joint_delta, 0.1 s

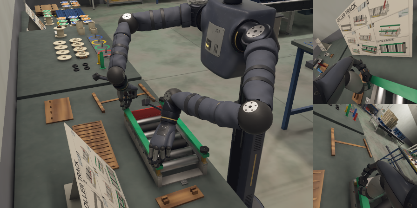R joints 85 20 -113 85 96 -101 -167, 462 -163 115, 0 0 -100, -61 -79 1, 31, tips 15 23 124, 24 70 125, 7 69 126, -10 40 66, -22 40 59. L joints 59 53 -87 121 29 -97 115, 459 261 114, 0 0 -100, -71 -70 0, 30, tips 15 -24 125, 23 -70 125, 6 -69 125, -10 -40 66, -22 -40 59. Torso joints 826. Base. Camera 756 1094 830, -29 -82 -49, -94 34 -2

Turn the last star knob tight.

R488507519471535498555499t500498500i500496500m500499499r500500500l500500499 L503532487519477569427497t500499499i501502500m500502500r500500500l500500500
